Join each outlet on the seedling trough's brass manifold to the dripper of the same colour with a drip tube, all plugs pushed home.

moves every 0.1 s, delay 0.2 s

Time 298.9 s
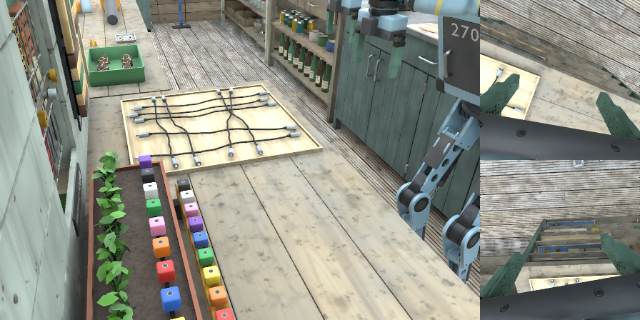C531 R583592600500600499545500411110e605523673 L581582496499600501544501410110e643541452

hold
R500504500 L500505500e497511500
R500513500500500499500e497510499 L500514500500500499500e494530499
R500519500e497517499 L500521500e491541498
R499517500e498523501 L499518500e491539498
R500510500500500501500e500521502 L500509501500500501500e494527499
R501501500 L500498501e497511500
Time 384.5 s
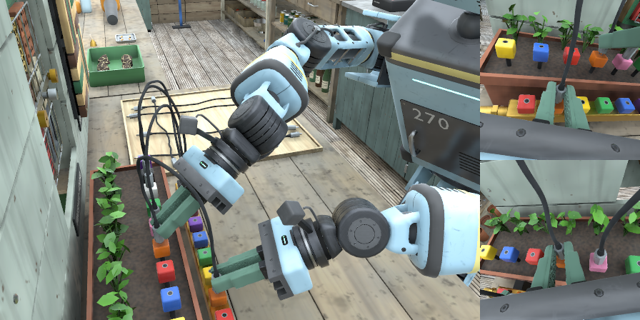C531 R470601371432556454445501583013e532563469 L491612357408537492491501600013e618589363

R498541498 L498542500502500491500
L498538500
R498538498
hold
R498535498 L498537500
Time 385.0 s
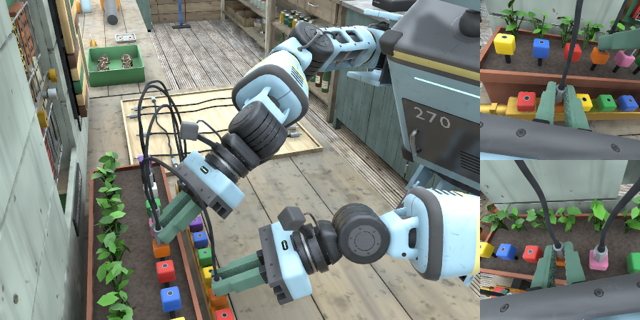C531 R471603372432557454445501583014e532565468 L491613357407537492491501600013e617590364

R498523498504500495500 L499524500501500493500
R498507498502500498511 L499508500501500497511
R499503499501500499500 L500503500501500498500
R498497499
L500496502
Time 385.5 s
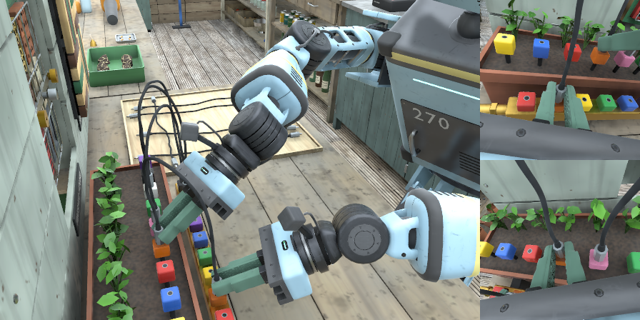C531 R471604371432557454445501583022e532564469 L491614357407537492491500600014e619590363

R502498501 L502498502
R505497503e500489504 L506497501
R509492507 L513494500
R518486512 L521490501
R527483519 L527487502
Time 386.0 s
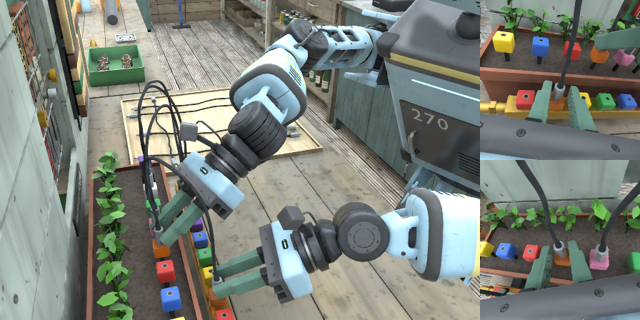C531 R471603372432558454445501583024e532561470 L492614358408538492491500600024e620590362

R534486524e490472528 L526489503e525497485
R539490527500500500500e490477529 L522491503e521496488
R540495529502498501500e491481527 L521495506502500497500e517494490
R537499531506496503506e490488526 L523497511504500493506e515490492
R529504530512491506500e492491522 L528500522507499485500e510482494
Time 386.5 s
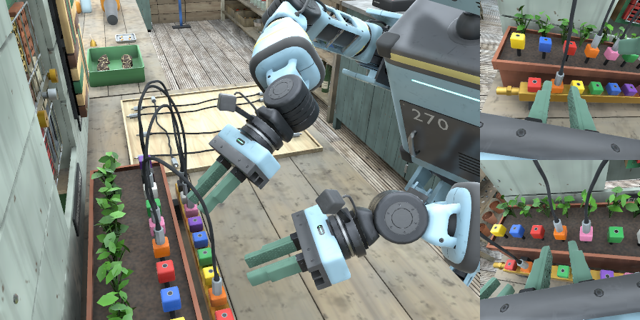C531 R489595384432557454444501583024e527544485 L506607359408539492491500600024e633588353

R519508528518486508500e491497521 L534502533510498477500e504475497
R510513527524481511500e489502520 L542503543512497469500e496470501
R504515526526478512500e488506520 L546503549513496465500e489470507
R502514521523480511500e491503516 L541502544512495468500e484476508
R501511516517485508500 L532502534509496475500e485482509
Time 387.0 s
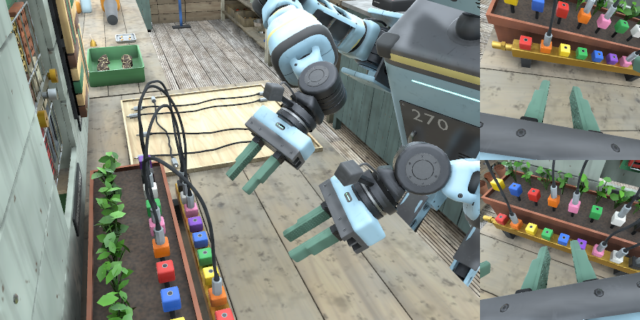C531 R500598398434560455430473566030e522543495 L522607372426567497486489598030e636578352

R501506508510491504500 L518501519505498486500e490490506
L506501507
R500501500 L501501501500500498500
hold
hold
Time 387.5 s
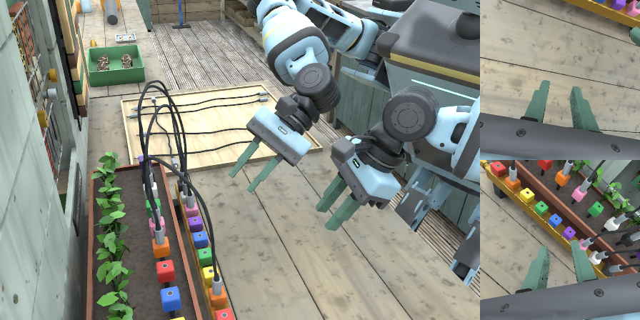C531 R501603405437564456423449538030e520543500 L536608387454589504476483595030e631571355

R500500500
hold
L499501500
hold
hold
L500501500
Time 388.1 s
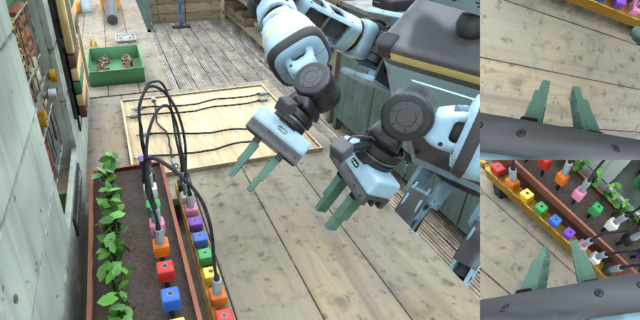C531 R501602405437564456423449538030e520543500 L536608388455589504476483596030e630570355

hold
hold
B499498498
B497494493
B494487485
B491479477
